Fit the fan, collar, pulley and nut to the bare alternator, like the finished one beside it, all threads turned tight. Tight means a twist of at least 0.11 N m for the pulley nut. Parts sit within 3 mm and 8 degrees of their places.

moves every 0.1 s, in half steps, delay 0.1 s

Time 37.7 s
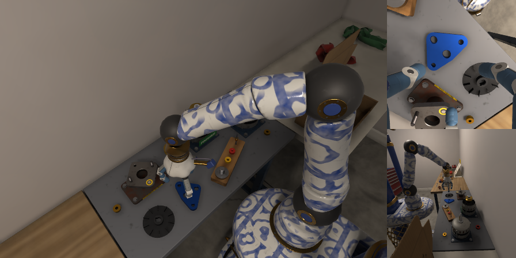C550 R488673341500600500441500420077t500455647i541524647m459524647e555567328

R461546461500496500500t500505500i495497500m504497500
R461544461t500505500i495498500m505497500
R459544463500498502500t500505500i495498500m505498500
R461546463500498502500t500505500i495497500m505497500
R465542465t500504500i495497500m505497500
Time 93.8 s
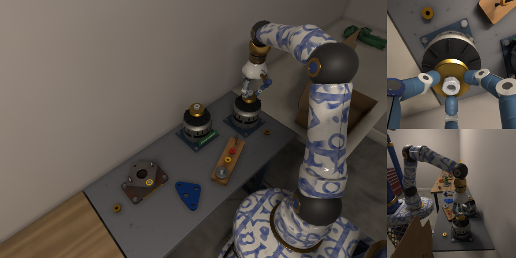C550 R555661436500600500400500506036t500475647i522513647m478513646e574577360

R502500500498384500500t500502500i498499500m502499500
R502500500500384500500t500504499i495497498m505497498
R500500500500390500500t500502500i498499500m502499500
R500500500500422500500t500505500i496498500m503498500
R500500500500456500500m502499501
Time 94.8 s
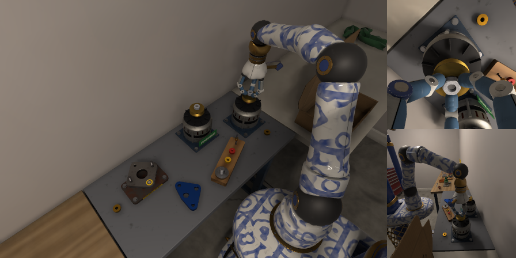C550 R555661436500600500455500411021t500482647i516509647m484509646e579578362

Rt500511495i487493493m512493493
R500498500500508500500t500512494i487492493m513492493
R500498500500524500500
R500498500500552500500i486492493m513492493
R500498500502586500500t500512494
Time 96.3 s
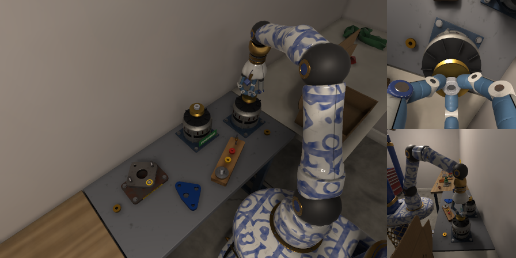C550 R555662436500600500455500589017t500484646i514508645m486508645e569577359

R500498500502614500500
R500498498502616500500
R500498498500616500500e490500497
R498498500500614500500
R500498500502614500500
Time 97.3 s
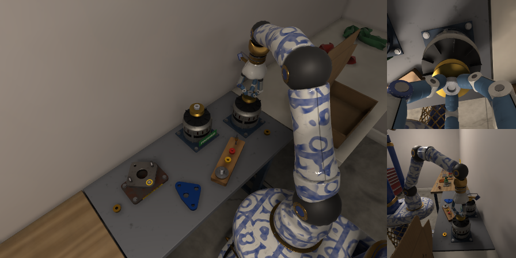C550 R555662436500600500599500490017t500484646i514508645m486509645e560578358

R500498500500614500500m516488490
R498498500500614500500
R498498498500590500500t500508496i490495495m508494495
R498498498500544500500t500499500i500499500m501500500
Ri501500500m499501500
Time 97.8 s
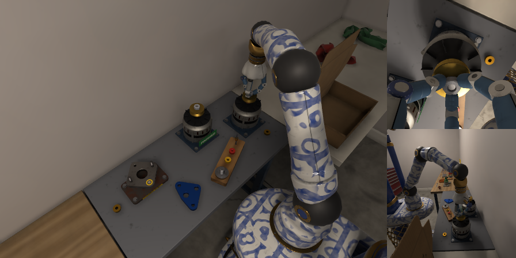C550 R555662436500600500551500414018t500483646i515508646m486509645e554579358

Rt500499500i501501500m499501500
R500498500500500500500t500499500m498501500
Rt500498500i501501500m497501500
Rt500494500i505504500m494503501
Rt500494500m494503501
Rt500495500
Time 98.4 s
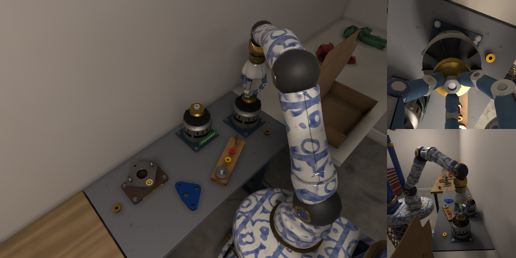C550 R555662436500600500550500414026t500479646i519510646m483511646e554579357

Rm497501500
hold
hold
hold
R500500500500452500500
R500500500500404500500
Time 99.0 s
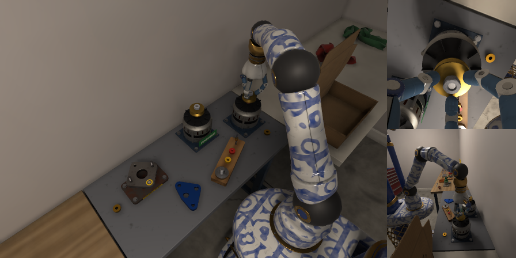C550 R555662436500600500554500416036t500474646i522513646m478513646e554579358

R502500500500386500500
R502500500500384500500
R500500500500384500500
R500500500500384500500
R500500500498384500500
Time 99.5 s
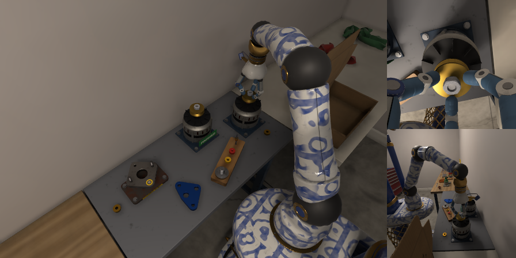C550 R555662436500600500600500506036t500474646i522513646m478513646e559577358

R500500500498384500500
R500500500500384500500
R500498500500384500500
R500498500500384500500
R500500500498386500500
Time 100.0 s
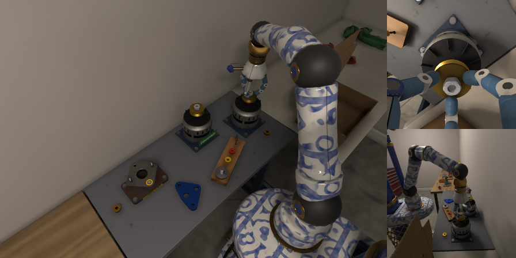C550 R555662436500600500541500591036t500474646i522513646m478513646e564577358

R502500500498386500500
R502500500498384500500
R500500500500384500500
R500500500500384500500
R500498500500384500500
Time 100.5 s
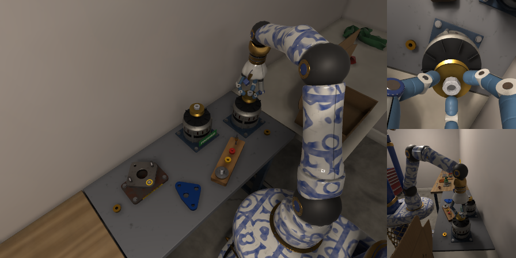C550 R555662436500600500439500579036t500474646i522513646m478513646e569577359

R500500500498384500500e526502506
R500500500498384500500
R500500500500384500500
R498500500500384500500
R500500500500384500500t500502500i498499500m502499500
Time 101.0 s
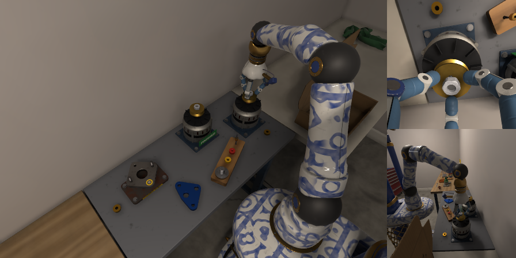C550 R555662436500600500401500483036t500474646i522513646m478513646e575577360

R502500500500384500500t500503499i495497498m505497498
R500500500500392500500t500501500i499499500m501499500
R500500500500422500500t500504501i497498501m503498501
R500500500500456500500t500503501i498499501
R500498498500480500500t500504500i496498500m504498500
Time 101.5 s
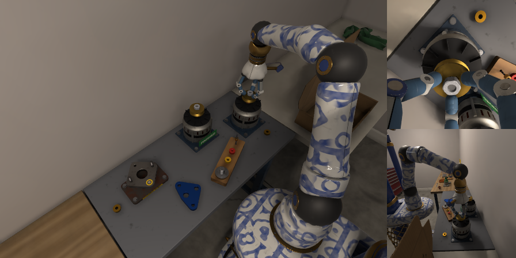C550 R555662436500600500451500413029t500478647i519511647m481511647e579578362

Rt500505500i495497500m505497500
R500500500t500502499i498499499m503498499
Rt500508497i491495496m509495496
R500500500500504500500t500513494i485491491m516491491
R500500500500516500500t500515492i482489488m519489488
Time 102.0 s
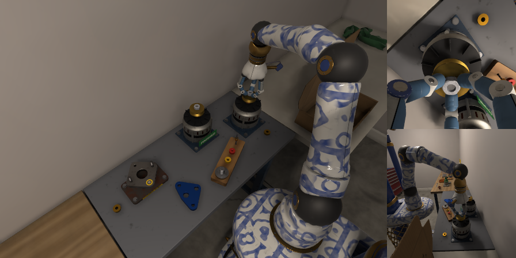C550 R555662436500600500456500410018t500483646i515508646m486508646e580578362

R500498500500534500500i482490489
R500498500500568500500t500514493m517489489
R500498500500598500500
R500498500500612500500
R500498500500616500500
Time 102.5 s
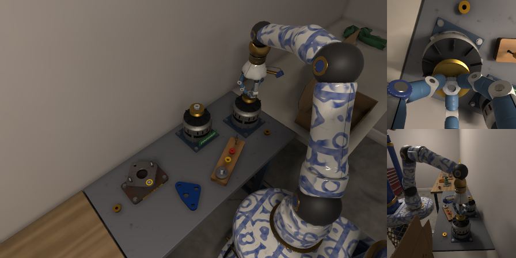C550 R555662436500600500414500450017t500483646i514508645m487508646e577577361

R500498500500616500500
R500498498500616500500
R500498498500614500500
R500498498500614500500
R500498498500616500500
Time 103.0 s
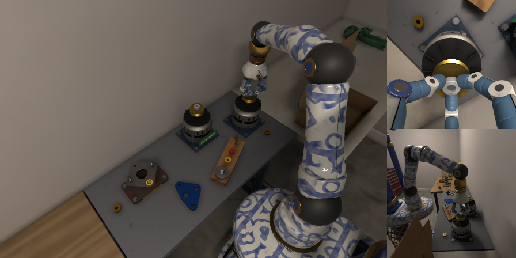C550 R555662436500600500415500552017t500484645i514508645m486508646e572577360

R500498498502616500500
R500498498502616500500
R500498498500614500500
R500498498500614500500
R498498498500616500500
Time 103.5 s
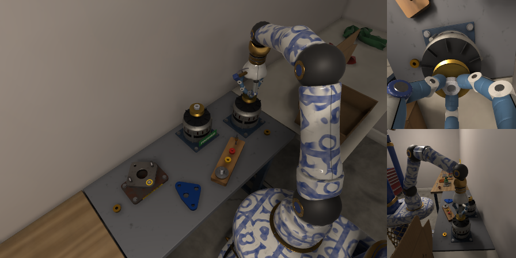C550 R555662436500600500505500600017t500484645i514508645m486508646e567577359

R498498498500616500500e488500497
R500498500502616500500
R500498498502614500500
R498498498500614500500
R498498500500616500500
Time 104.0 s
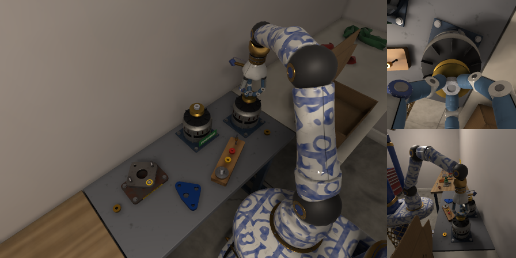C550 R555662436500600500590500543017t500484645i514508645m487509646e563577358

R498498500502616500500
R498498498502614500500m516487489
R500498498500616500500
R498498500500616500500
R498498500500608500500t500510495i486493492m512490492
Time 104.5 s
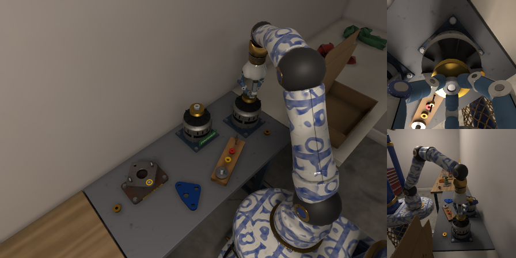C550 R555662436500600500580500441017t500484645i514508646m487508646e557578358

R498496498500568500500t500503499i495497498m505497498
Rt500499500i501500500m500501500
R500496500t500499500i501501500m499501500
R500496500t500499499i501501499m498501499
Rt500498499i501501499m498501499
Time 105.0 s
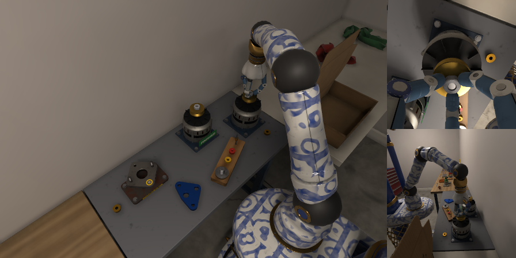C550 R555662436500600500550500414021t500482646i517509646m486510646e554579358

Rt500494500i504503500m494503500
Rt500494501i505503501m494503501
Ri504503501m494502501
R500500500500492500500t500498501
R500500500500454500500
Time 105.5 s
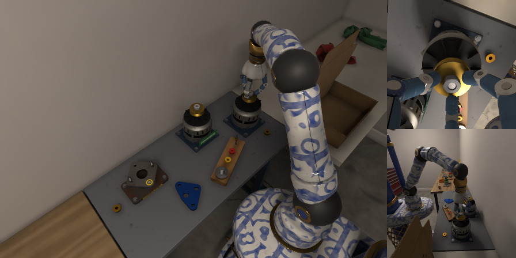C550 R555662436500600500551500414034t500475646i522512646m479513646e554579358

R502500500500414500500t500499500
R502500500500394500500
R500500500500388500500
R500500500500388500500
R500498500500390500500
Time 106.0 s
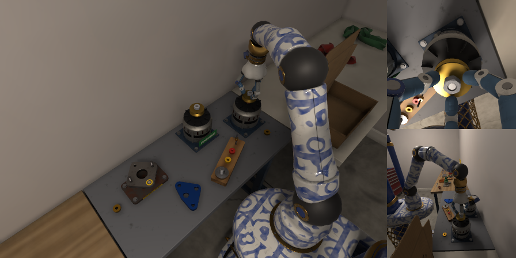C550 R555662436500600500598500481035t500474646i522513647m478513646e558578358

R500500500500390500500
R500500500498388500500
R500500500498388500500
R502500500500390500500
R502498500500390500500
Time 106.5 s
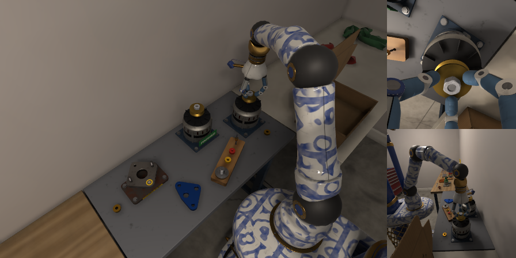C550 R555662436500600500566500575035t500474646i522513647m478513646e563577358

R500498500500388500500
R500500500498388500500
R500500500498390500500
R500500500500390500500
R500500500500388500500
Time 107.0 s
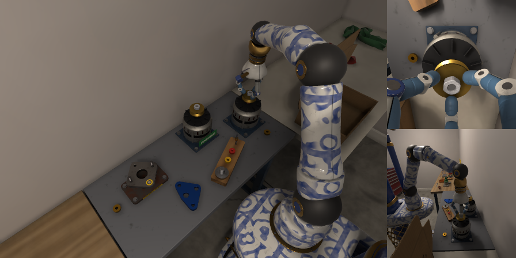C550 R555662436500600500469500595036t500474646i522513647m478513646e568577359

R500500500498388500500e524502506
R500500500498388500500t500502500i498499500m501499500
R500500500500390500500t500503499i496498499m503498499
R500500500500396500500t500507498i491495497m508495497
R500500500500424500500t500504500i497498500m503499500
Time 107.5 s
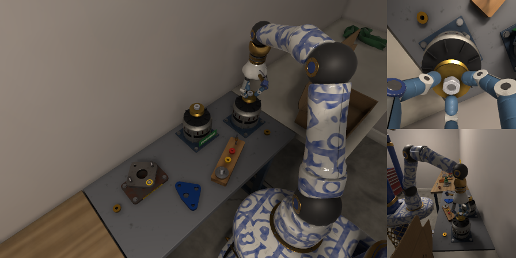C550 R555662436500600500402500522031t500477646i520511646m480512646e573577360

R500502500500456500500i498499501m502499501
R500502500500480500500t500502501i499499501
R500500500t500503501i497498501m502499501
Rt500504501m503498501
Rt500501500i500499500m502499500
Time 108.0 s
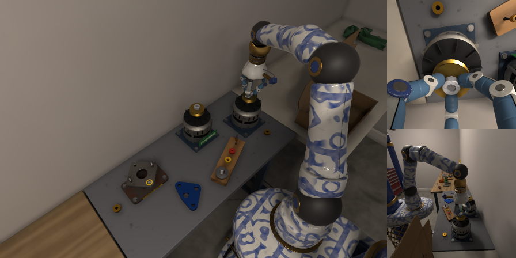C550 R555662436500600500400500492021t500482647i515509647m483510646e575577361

R500502500500504500500t500506497i492495496m507496496
R500502500500516500500t500512493i484491490m515491491
R500502500500534500500t500510495i487493492m512493493
R500500500500566500500t500512494i484491491m514491492
R500500500500594500500t500513493i483491489m516490490
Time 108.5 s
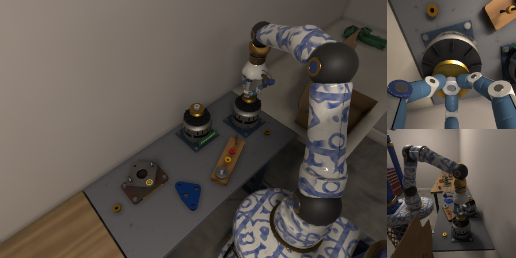C550 R555662436500600500401500511017t500484646i514508646m486509646e574577360

R500500500500608500500t500514492i481490488m517489489
R500500500502610500500t500516491i479488486m520487487
R500498500502610500500t500518490i476487484m522486485
R500498500500610500500t500519490i475486483m523485484
R500500500500610500500
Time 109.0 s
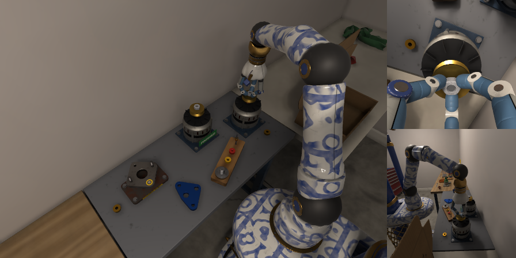C550 R555662436500600500455500590016t500484645i514508645m486509645e569577359

R500498500502610500500
R500498498502610500500i475487483
R500500498500610500500
R500500500500610500500
R500500500500610500500
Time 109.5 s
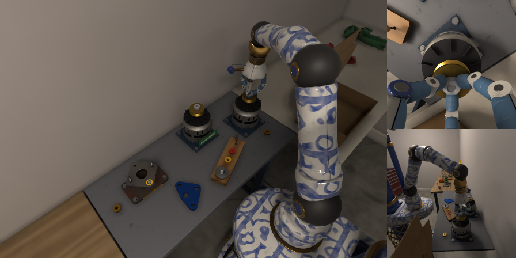C550 R555662436500600500553500585016t500485645i514507645m486509645e564577359

R500500498502610500500
R500500498502610500500e488500495
R500500498500610500500
R500500498500608500500
R500500498500596498500
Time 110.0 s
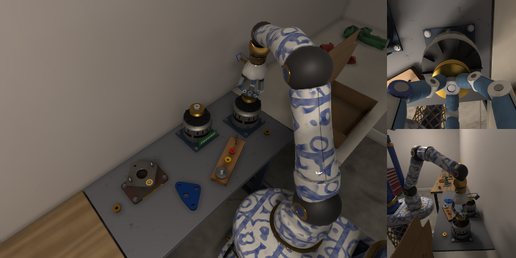C550 R555662436499600500600501498016t500484645i514507645m487509645e560577358

R500500498500580498500
R500500498500558500500
R500500498500542500500i473489482m521484484
R500500498500530500500
R500500500500524500500
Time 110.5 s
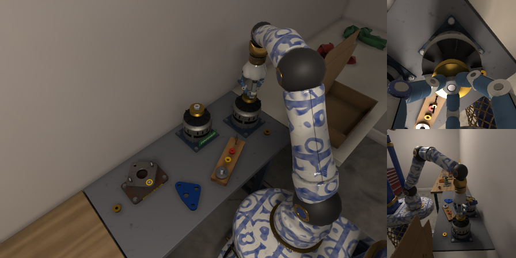C550 R555662436500600501582500443016t500484645i516505645m488510645e557578358

R500500500498522500500i471492482m519482484
R500500500498522500500
R500500500500520500500m518481484
R500500498500518500500
R500500498500518500500t501519489i470493482m518480484
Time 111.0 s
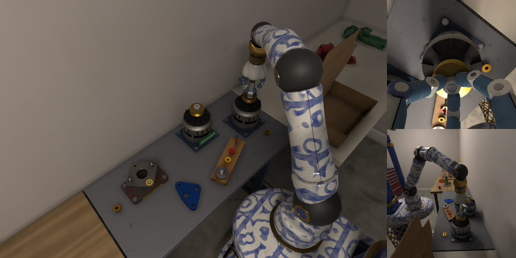C550 R555662436500600501570501428016t500484645i516505645m488510645e556578358

R500500500500518500500
R500500498498518500500
R500500498498518500500
R500500498500518500500t501519490i470494482m517479485
R500500498500516500500
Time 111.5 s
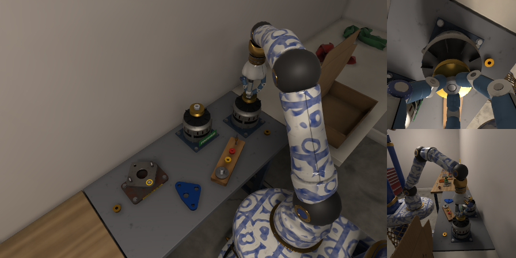C550 R555662436500600500558500419016t500484645i515505645m488510645e555579358

R500500498500512500500
R500500500500508500500t501519489i469495481m517479484
R500500498498506500500
R500500498498506500500
Rt501519489i468496481m516478484
